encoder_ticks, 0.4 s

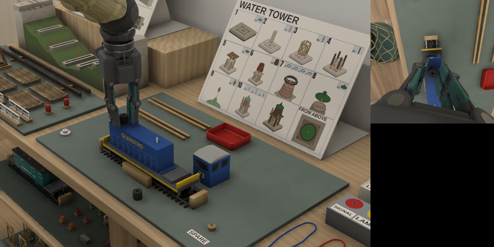R joints 146 -6 43 93 -22 -59 140, 663 186 125, 0 0 -100, 100 3 0, 28. Torso joints 439. Camera 393 -1005 734, 29 84 -46, 94 -33 -1
3704,1975,2533,3103,1801,1379,3638,28,439

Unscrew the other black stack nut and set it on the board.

3756,1913,2458,3103,1929,1402,3920,28,439
